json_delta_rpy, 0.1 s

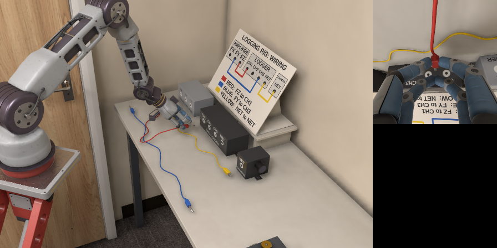R 744 -336 70, 32 -57 -76, 87 50 0, 8, tips 18 -11 146, 18 13 146, -18 5 145, -18 -5 145. Base. Camera -672 -779 1098, 78 24 -57, 30 -96 0

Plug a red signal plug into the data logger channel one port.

{"arm": {"position": {"x": 8.7, "y": -5.4, "z": -1.5}, "rotation": {"roll": -0.1, "pitch": 0.2, "yaw": 2.9}, "grip": 0.00}}
